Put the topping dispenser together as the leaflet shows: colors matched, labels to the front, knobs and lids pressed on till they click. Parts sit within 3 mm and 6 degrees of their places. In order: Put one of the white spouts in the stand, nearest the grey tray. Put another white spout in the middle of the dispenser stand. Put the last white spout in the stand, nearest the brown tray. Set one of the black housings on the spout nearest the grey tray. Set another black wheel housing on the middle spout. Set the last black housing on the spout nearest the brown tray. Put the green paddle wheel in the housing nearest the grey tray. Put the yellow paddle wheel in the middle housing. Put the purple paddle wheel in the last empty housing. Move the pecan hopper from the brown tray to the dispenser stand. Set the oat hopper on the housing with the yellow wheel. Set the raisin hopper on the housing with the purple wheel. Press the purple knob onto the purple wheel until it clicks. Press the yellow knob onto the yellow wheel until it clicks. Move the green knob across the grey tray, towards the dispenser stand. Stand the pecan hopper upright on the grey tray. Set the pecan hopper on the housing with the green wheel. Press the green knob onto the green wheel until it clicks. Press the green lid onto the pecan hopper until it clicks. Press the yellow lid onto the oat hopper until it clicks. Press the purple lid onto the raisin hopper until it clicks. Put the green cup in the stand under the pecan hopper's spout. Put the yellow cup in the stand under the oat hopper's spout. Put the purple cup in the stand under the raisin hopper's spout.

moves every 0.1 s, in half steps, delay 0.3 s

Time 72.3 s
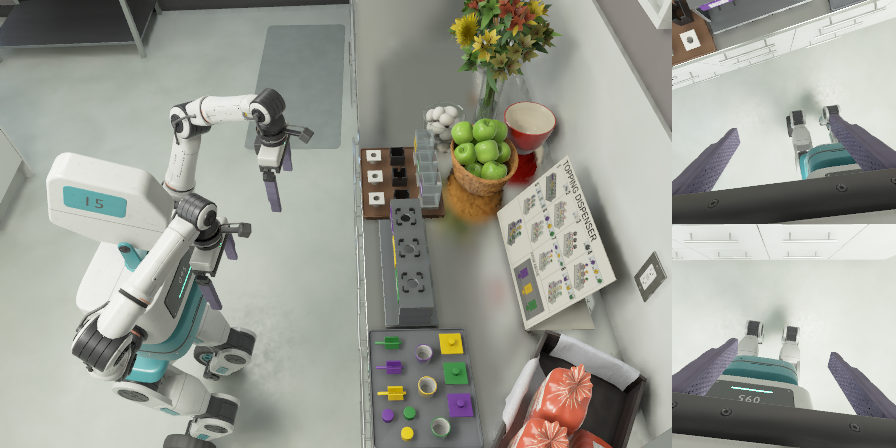C552 R422767415500600500486500401128e381722356 L454750474500600500486500401128e397719507

hold
R500496500 L500496500
R500484500e500484500 L500484500e500484500
R500470500e500466500 L500470500e498466501
R500458500e500458500 L500458500e500458500
R500448500e501458502 L500448500e499456489
R500450500e501458502 L500450500e497456488
R500458500e500458500 L500458500e499458498
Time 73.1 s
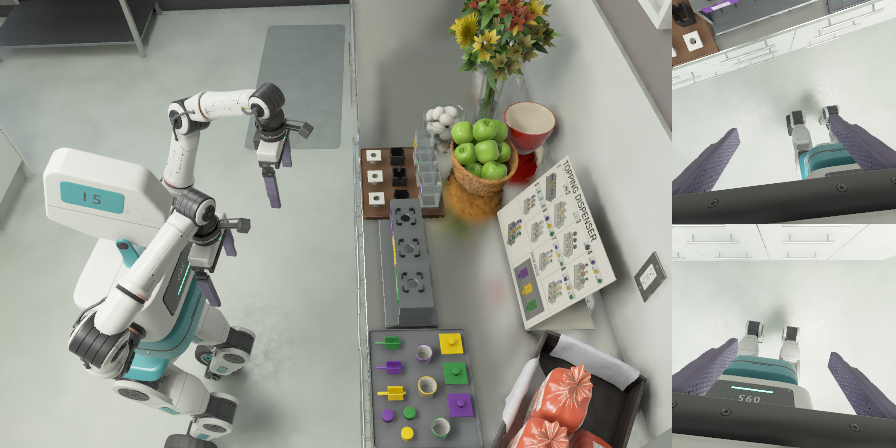C552 R422760415500600500486500401128e381716356 L454744474500600500486500401128e397713507

R498460501e500460500 L500460500e500458500
R500458500e500458500 L500458500e499458498
R500458500e500458500 L500458500e498458496
R500460500e500460500 L500460500e501460502
R500464500e499460498 L500464500e504462509
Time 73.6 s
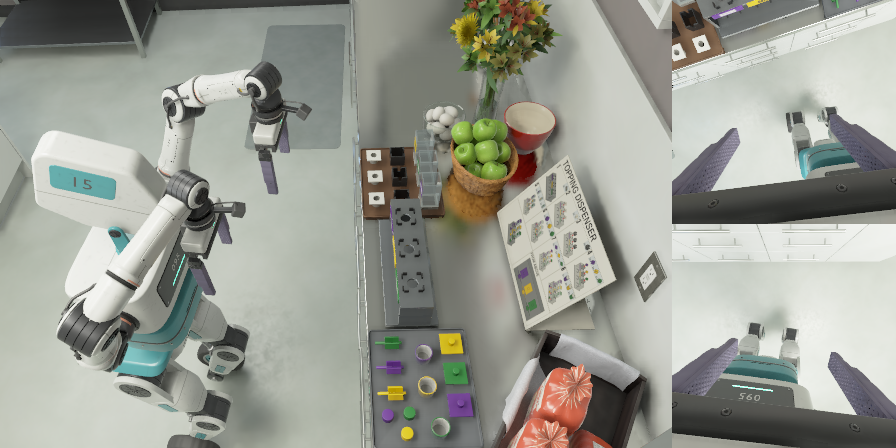C552 R422748415500600500486500401128e381705356 L454731474500600500486500401128e397701505

R500472500e500460496 L500472500e502462514
R500486500e500474496 L500486500e498474510
L500496500
hold
hold
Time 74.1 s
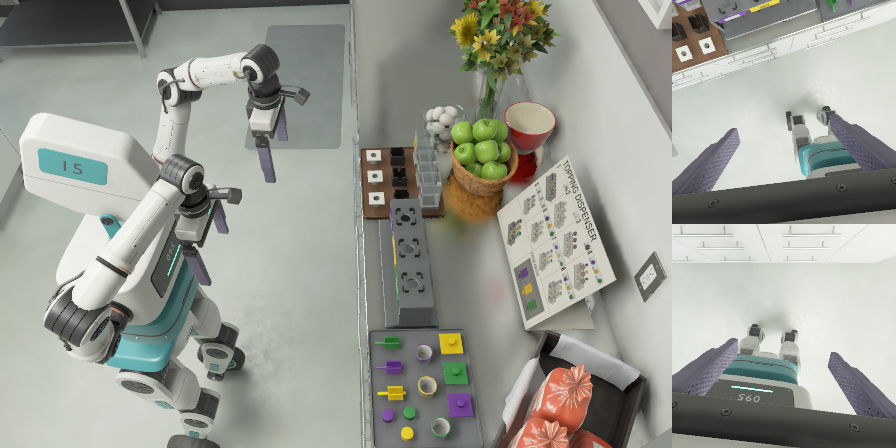C552 R421739415500600500486500401128e381695356 L454723474500600500486500401128e397691507

hold
hold
R500498500 B500500504
B500500513
B500500524
B500500535
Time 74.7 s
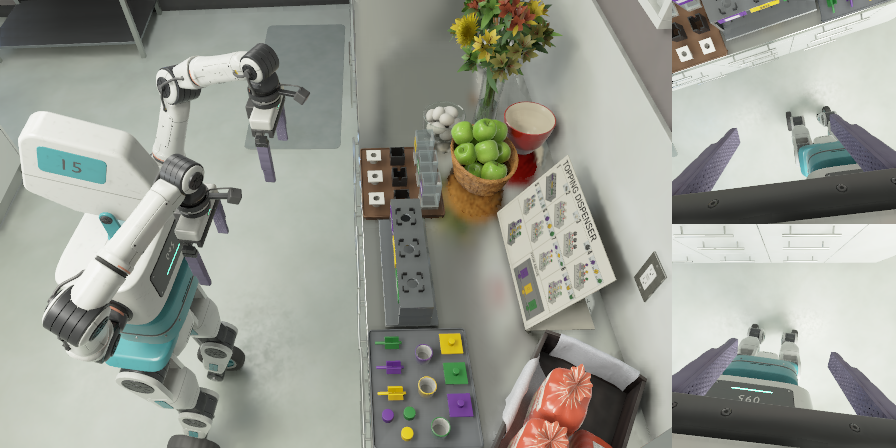C552 R422739415500600500487500401128e382695356 L454723474500600500487500401128e396692507

R499500503 L499500503 B500500546
B500500555
R501500502 L499498503 B500500563
R501500502 B500500569
B500500573
